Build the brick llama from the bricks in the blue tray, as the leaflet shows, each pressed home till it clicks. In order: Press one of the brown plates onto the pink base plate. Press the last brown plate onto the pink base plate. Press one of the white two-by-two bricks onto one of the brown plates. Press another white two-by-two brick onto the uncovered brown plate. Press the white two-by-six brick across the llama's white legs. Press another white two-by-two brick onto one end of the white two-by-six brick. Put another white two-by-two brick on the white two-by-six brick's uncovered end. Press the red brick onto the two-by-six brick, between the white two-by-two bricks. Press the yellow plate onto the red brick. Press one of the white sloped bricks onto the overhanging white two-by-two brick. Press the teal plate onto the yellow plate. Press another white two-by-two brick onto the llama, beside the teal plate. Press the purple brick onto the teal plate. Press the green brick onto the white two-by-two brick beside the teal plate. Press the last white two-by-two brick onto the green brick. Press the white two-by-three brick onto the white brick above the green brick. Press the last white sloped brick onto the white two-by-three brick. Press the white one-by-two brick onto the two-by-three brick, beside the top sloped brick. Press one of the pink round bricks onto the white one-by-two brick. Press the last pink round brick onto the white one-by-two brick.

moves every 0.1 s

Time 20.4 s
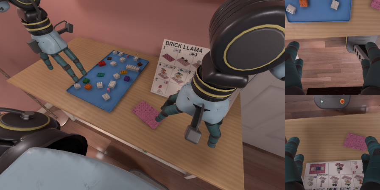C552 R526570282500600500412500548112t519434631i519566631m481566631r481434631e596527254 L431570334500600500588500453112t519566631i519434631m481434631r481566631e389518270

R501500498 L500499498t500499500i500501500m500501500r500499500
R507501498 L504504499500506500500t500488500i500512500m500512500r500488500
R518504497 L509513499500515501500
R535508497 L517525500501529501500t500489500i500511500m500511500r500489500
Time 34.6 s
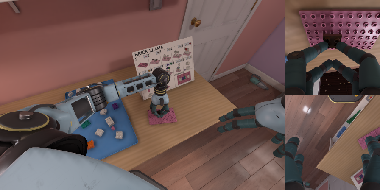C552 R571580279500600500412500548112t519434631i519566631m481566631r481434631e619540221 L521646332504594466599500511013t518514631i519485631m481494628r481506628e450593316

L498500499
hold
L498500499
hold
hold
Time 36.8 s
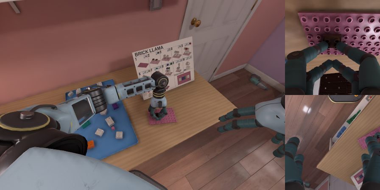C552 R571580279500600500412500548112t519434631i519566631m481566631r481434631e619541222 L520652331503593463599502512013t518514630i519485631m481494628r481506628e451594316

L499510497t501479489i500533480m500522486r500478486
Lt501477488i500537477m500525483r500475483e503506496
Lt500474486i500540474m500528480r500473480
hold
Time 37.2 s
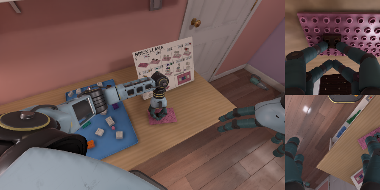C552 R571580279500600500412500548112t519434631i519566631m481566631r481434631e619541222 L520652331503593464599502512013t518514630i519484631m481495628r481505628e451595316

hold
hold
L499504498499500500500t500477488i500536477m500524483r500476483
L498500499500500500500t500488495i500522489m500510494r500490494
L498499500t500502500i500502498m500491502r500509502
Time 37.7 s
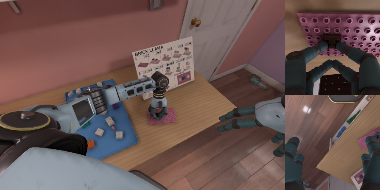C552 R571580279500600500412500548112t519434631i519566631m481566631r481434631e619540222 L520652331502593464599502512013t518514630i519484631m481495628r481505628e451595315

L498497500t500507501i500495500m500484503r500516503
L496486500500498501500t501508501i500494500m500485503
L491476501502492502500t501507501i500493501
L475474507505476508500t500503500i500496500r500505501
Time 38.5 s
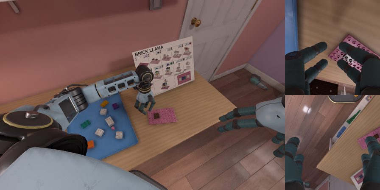C552 R571580279500600500412500548112t519434631i519566631m481566631r481434631e619540221 L499643338503598480570512571019t519518630i519483630m481483630r481517630e432592314

L435499530512440511500t500502501i500499501m500499501r500502501e451491484
L436498535512439508500t500501501i500498501m500498501
L438497540512439506500
L440496545513439503500m500497501
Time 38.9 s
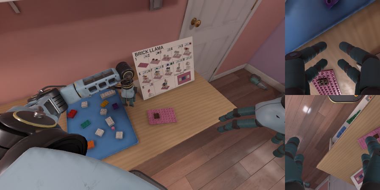C552 R571580279500600500412500548112t519434631i519566631m481566631r481434631e619540221 L478643351503600496505503600021t519519631i519482631m481482631r481518631e416589309

L442496549513439501500
L443495554513440498500
L445494558513440495500
L446493561514440492500
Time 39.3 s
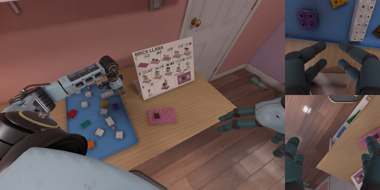C552 R571580279500600500412500548112t519434631i519566631m481566631r481434631e619541221 L459642370502599513438491578021t519519631i519481631m481481631r481519631e408584306

L448493562514441490500
L449495560514442488500
L452497555513446487500
L463504541511458489500
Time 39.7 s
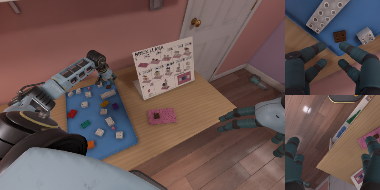C552 R571580279500600500412500548112t519434631i519566631m481566631r481434631e619540221 L442640391502596529402495522021t519519631i519481631m481481631r481519631e407584305

L475510527508472492500
L487510513505485496500
hold
hold
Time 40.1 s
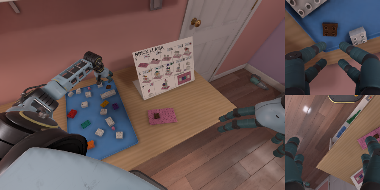C552 R571580279500600500412500548112t519434631i519566631m481566631r481434631e619540221 L437643396501594534400500503021t519519631i519481631m481481631r481519631e409586305

hold
hold
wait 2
L502499498
hold
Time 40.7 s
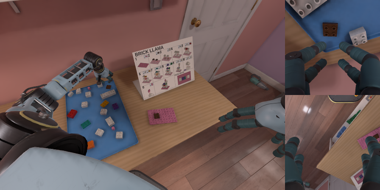C552 R571580279500600500412500548112t519434631i519566631m481566631r481434631e619540221 L437643396501594535400500503021t519519631i519481631m481481631r481519631e409586305

hold
hold
hold
L503509499500502500500
L504519498500503500500
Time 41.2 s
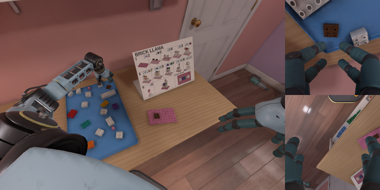C552 R571580279500600500412500548112t519434631i519566631m481566631r481434631e619540221 L438645396501594535400500504021t519519631i519481631m481481631r481519631e409586305

L504525498500503500500
L502523498
L501517499
L500510499t500494500i500505500m500505500r500496501
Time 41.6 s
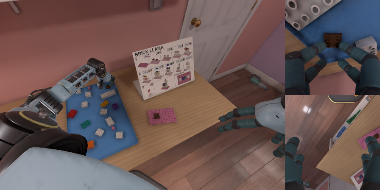C552 R571580279500600500412500548112t519434631i519566631m481566631r481434631e619540221 L439652396502594534400500506021t519519631i519481631m481481631r481519631e412589305

L500504499500500500500
Li500505500m500505500r500496500
Lt500494497i500508497m500508497r500492497
Lt500493497i500510496m500509496r500491496
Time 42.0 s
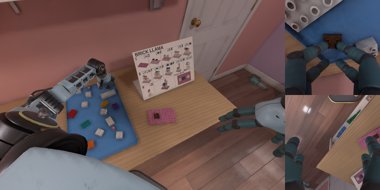C552 R571580279500600500412500548112t519434631i519566631m481566631r481434631e619541222 L439653396502594534400500506013t519515631i519485631m481488630r481513630e412589306

Li500510496m500509496r500491496
L500498499t500492497i500511496m500507497r500493497
L500487499t500491497i500513495m500505498r500495498
L503475496500501500500t500490496i500514495m500505498r500495498
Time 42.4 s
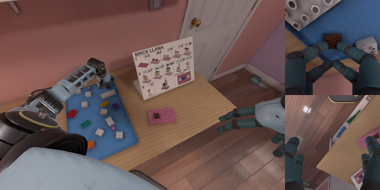C552 R571580279500600500412500548112t519434631i519566631m481566631r481434631e619540221 L439651396502594534400500506013t519515631i519485631m481494628r481507628e412589305

L518469480499508501500t500489496i500515494m500506498r500494498e487493494
L535473462497517501500t500488496i500517493m500507497r500493497
L549482447496524502500t500488495i500518492m500508496r500492496
L557491440496527502500t500487494i500520491m500509495r500491495
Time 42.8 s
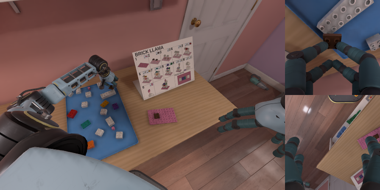C552 R571580279500600500412500548112t519434631i519566631m481566631r481434631e619541221 L448643386506595532402499521013t518514631i519485631m481495628r481507628e407586302

L561497436495529501500t500486494i500521491m500510495r500490495
L564499437495530501500i500522490m500511494r500489494
L567499440496531500500t500485494i500523489m500512494r500488494
L570499444497531499500t500484493i500525488m500513493r500487493
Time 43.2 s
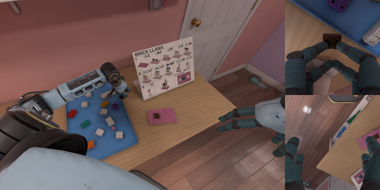C552 R571580279500600500412500548112t519434631i519566631m481566631r481434631e619541221 L472642363514596524417498556013t518514631i519484631m481495627r481506627e406587301

L574499449498531498500t500483492i500526487m500514492r500485492
L577498454498531498500i500527486m500515491
L580497460499531498500t500482492i500528486m500516491r500483491
L582497466500530497500t500481491i500529484m500517490r500483490
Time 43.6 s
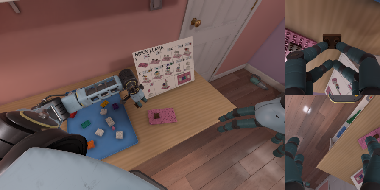C552 R571580279500600500412500548112t519434631i519566631m481566631r481434631e619540222 L499642348522596515442500582013t518514631i519484631m481495627r481506627e417595304

L583497471501530496500t500480490i500530483m500518489r500482489
L583497474502530496500i500531482m500519488r500481488
L581499476502529496500t500479489i500532481m500520487r500480487
L575501478503526495500t500478489i500533481m500521487r500479487
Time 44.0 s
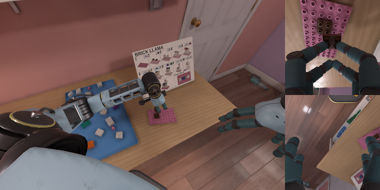C552 R571580279500600500412500548112t519434631i519566631m481566631r481434631e619540221 L526642340530595507473501596013t518514631i519484631m481495627r481506627e437600308

L555508484502519496500t500477488i500534479m500522485r500478486
L533514490502512497500i500535479m500523485r500477485
L514513495501506498500t500476487i500536477m500524483r500476484
Li500537476r500475483
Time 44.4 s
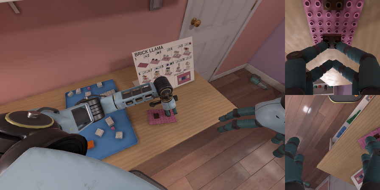C552 R571580279500600500412500548112t519434631i519566631m481566631r481434631e619540221 L538646337533594504487500599013t518514631i519484631m481495627r481505627e448601309

Lt500477488i500535479m500522485r500478486
Lt500483492i500527486m500515492r500485492
Lt500488495i500520491m500508496r500492496
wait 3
L498500500
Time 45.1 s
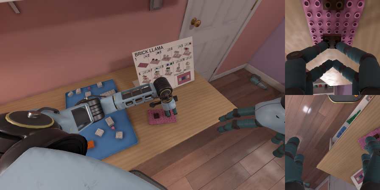C552 R571580279500600500412500548112t519434631i519566631m481566631r481434631e619540221 L538647337534594504487500599013t518514631i519484631m481495628r481506628e448601309

hold
hold
hold
L499505500499500500500
L499510501498500501500
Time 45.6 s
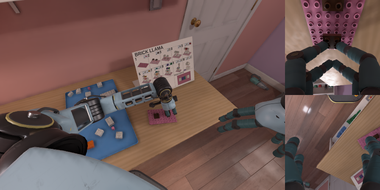C552 R571580279500600500412500548112t519434631i519566631m481566631r481434631e619540221 L538647337534594504487500599013t518514631i519484631m481495628r481506628e447601309

L499512501
L500510501499500500500
L500506500
L500503500
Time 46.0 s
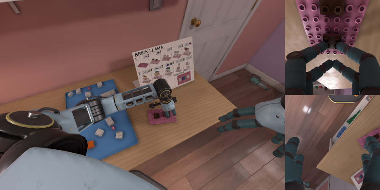C552 R571580279500600500412500548112t519434631i519566631m481566631r481434631e619540221 L538651337533594502487502599013t518514631i519484631m481495628r481506628e448602308

L500501499
L501501498
L501500499
L500500500
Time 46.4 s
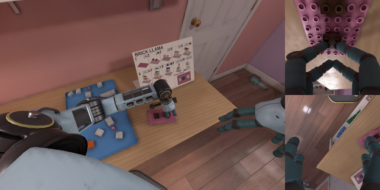C552 R571580279500600500412500548112t519434631i519566631m481566631r481434631e619540221 L538652337533594502487502599013t518514631i519484631m481495628r481506628e449602308

L500500500
L500501499
L500503499
L500506499
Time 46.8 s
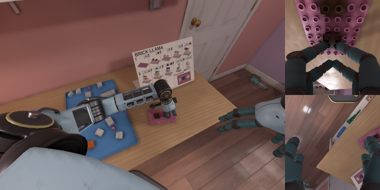C552 R571580279500600500412500548112t519434631i519566631m481566631r481434631e619541221 L539652337533594503487502599013t518514631i519484631m481495628r481506628e449602308

L501509499t500485493i500524488m500513493r500487493
L501511500t500482492i500528486m500516491r500484491
L501509500t500480490i500531483m500520488r500480488
Lt500477488i500534480m500522485r500477485
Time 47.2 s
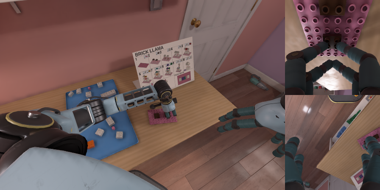C552 R571580279500600500412500548112t519434631i519566631m481566631r481434631e619541222 L539653338533594503488502599013t518514630i519484631m481495628r481506628e450602309

Lt500475486i500537476m500525482r500475482
Lt500474486i500539475m500527481r500473481
hold
Lm500526481
L500506499t500477488i500536478m500523484r500477484
L499501499t500488495i500521490m500509495r500491495
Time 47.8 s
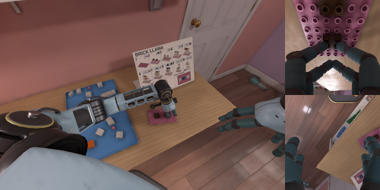C552 R571580279500600500412500548112t519434631i519566631m481566631r481434631e619541222 L539653338533594502488502599013t518514630i519484631m481496627r481505627e450602309

L499499499t500502499i500502498m500491502r500509502
Lt500507501i500495500m500484504r500515504
L498492499501500500500t500514501i500488500m500479503r500520503
L496481498501502500500t500518501i500482500m500480502r500519502
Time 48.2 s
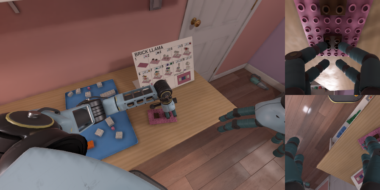C552 R571580279500600500412500548112t519434631i519566631m481566631r481434631e619540221 L538653337533594502487502599018t518517630i519483630m481487630r481514630e449602308

L483475493502510502500t500512501i500487501m500487501
L461477485503524505500t500504500i500494500
L440484477504537508500i500499500
L427490472504545509500t500498500i500501500
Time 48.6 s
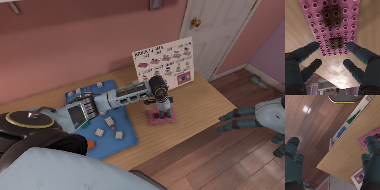C552 R571580279500600500412500548112t519434631i519566631m481566631r481434631e618540221 L531645334530595500503498600045t518531631i519469631m481471631r481529631e439599310

L422494470503549509500
L420496469501550509500
L418497470499550508500
L417497471497550506500
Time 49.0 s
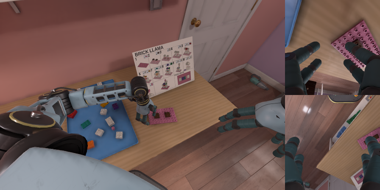C552 R571580279500600500412500548112t519434631i519566631m481566631r481434631e619541221 L502643323517598490562497579043t518530631i519470631m481471631r481530631e419590310

L416497472496550505500
L416496472495550504500
L415495473493550502500
L415495475491550501500
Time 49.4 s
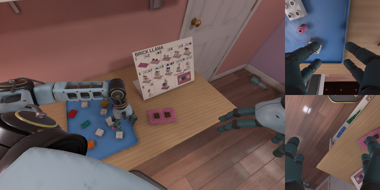C552 R571580279500600500412500548112t519434631i519566631m481566631r481434631e619541221 L477642315505598482592502538043t518530631i519470631m481471631r481530631e400571305

L417495476490548500500
L420496478489546499500
L433501482490539499500
L452507488492527499500
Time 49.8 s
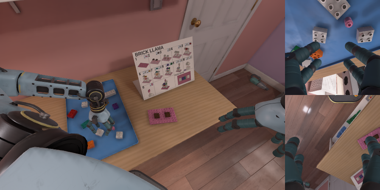C552 R571580279500600500412500548112t519434631i519566631m481566631r481434631e619541222 L447641307492595471598502478043t518530631i519470631m481471631r481530631e391548298

L472510493495516499500
L487507497
hold
hold
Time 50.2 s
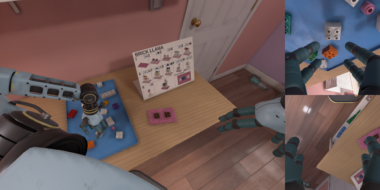C552 R571580279500600500412500548112t519434631i519566631m481566631r481434631e619541222 L440643305489594468594500465043t518530631i519470631m481471631r481530631e391545297

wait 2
L500500499
hold
L501500499
hold
L501500499
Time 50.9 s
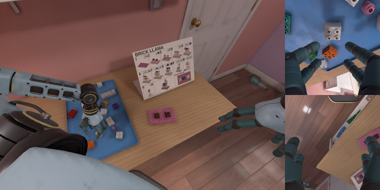C552 R571580279500600500412500548112t519434631i519566631m481566631r481434631e619541222 L440644305488594468594500465043t518530631i519470631m481471631r481530631e391546298

hold
hold
L501509499
L501517500
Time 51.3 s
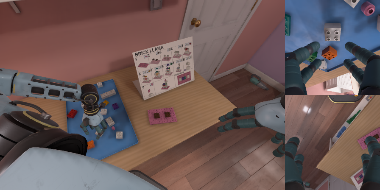C552 R571580279500600500412500548112t519434631i519566631m481566631r481434631e619541222 L440645305488594468594500465043t518530631i519470631m481471631r481530631e391547298

L501522500
L500522500
L500517499
L500511499t500493500i500506500m500506500r500495500
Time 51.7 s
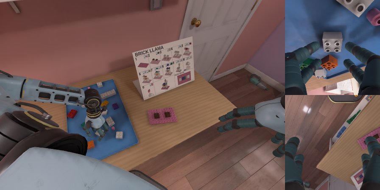C552 R571580279500600500412500548112t519434631i519566631m481566631r481434631e619541221 L440652305488594468594500465043t518529631i519470631m481471631r481530631e391553299

Lt500497499i500504500m500504499r500497500
Lt500488497i500517496m500518495r500483496
Lt500495500i500505500m500505500r500496500
Li500504501m500503501r500496501
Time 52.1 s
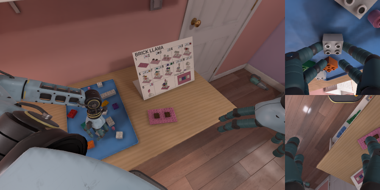C552 R571580279500600500412500548112t519434631i519566631m481566631r481434631e619541222 L440653305488594468594500465028t518522631i519478631m481482630r481520630e391554299

Lt500503501i500498501m500500502r500499502
L500500499t500494498i500511497m500509498r500491498
Lt500483493i500526489m500524489r500476490
L500498499t500474488i500537480m500534480r500467481
L500487499t500474488i500537479m500528482r500472482
